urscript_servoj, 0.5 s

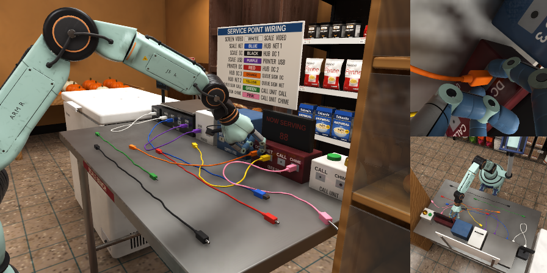R joints 13 17 88 21 25 -26, 672 -113 847, 62 -2 -79, 79 -2 62, 31, tips 0 28 102, 19 9 146, -19 10 146. Torso joints 30. Base. Camera 31 -738 1153, 57 77 -28, 81 -59 1
servoj([0.2244, 0.2894, 1.5358, 0.3743, 0.4428, -0.4601])
rq_move(200)
set_thumb([0.000, 0.028, 0.102])
set_index([0.019, 0.009, 0.146])
set_middle([-0.019, 0.010, 0.146])
set_torso([0.030])
set_base([0.000, 0.000, 0.0000])

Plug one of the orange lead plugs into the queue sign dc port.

servoj([0.2312, 0.2239, 1.6041, 0.3553, 0.4352, -0.4275])
rq_move(195)
set_index([0.018, 0.016, 0.146])
set_middle([-0.018, 0.013, 0.147])
set_base([0.000, 0.000, -0.0001])
